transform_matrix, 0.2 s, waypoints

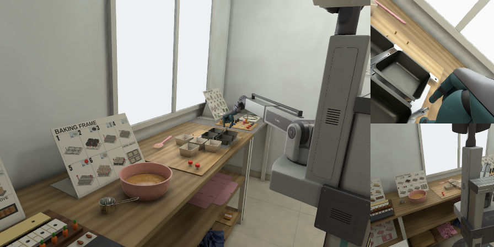R 746 -424 82, -1 0 -100, 97 25 -1, 12, tips 15 25 122, 15 69 123, 6 36 87, -9 32 78, -18 32 70. Base. Camera -259 1168 570, 65 -72 -25, -74 -68 4
matrix: -0.252 0.968 -0.007 0.746 0.968 0.252 0.005 -0.424 0.006 -0.005 -1.000 0.082; gripper: 0.012; thumb: 0.015 0.025 0.122; index: 0.015 0.069 0.123; middle: 0.006 0.036 0.087; ring: -0.009 0.032 0.078; little: -0.018 0.032 0.070
base: 0.000 0.000 0.000

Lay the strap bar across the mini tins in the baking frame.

matrix: -0.252 0.968 -0.007 0.746 0.968 0.252 0.006 -0.424 0.008 -0.006 -1.000 0.095; gripper: 0.013; thumb: 0.015 0.026 0.122; middle: 0.006 0.037 0.086; ring: -0.009 0.031 0.077
